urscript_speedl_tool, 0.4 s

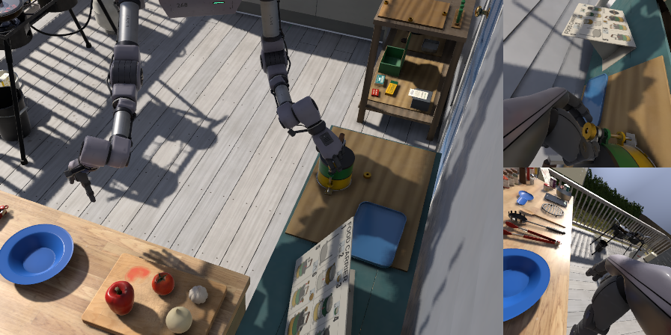R -506 1239 1134, -1 99 -13, -64 9 76, 96, tips 15 -12 123, 26 105 124, 5 106 125, -16 106 122, -40 102 103. L 286 1347 1349, 34 93 10, -41 5 91, 34, tips 15 -22 124, 23 -71 125, 5 -71 125, -12 -42 61, -27 -38 57. Base. Camera 1500, 0 71 70, 100 -1 0

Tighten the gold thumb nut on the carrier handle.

speedl(in_tool([0.000, 0.000, 0.000, 0.00, 0.00, 0.00]), a=5) # right
rq_move(0) # right
set_thumb([0.000, 0.000, 0.000]) # right
set_index([0.000, 0.000, 0.000]) # right
set_middle([0.000, 0.000, 0.000]) # right
set_ring([0.000, 0.000, 0.000]) # right
set_little([0.000, 0.000, 0.000]) # right
speedl(in_tool([0.001, -0.006, 0.001, -0.79, -0.21, -1.94]), a=5) # left
rq_move(175) # left
set_thumb([0.000, -0.005, 0.000]) # left
set_index([0.000, 0.005, 0.000]) # left
set_middle([0.000, 0.009, 0.002]) # left
set_ring([0.000, 0.002, 0.007]) # left
set_little([-0.001, 0.001, 0.006]) # left
set_base([0.000, 0.000, 0.000])
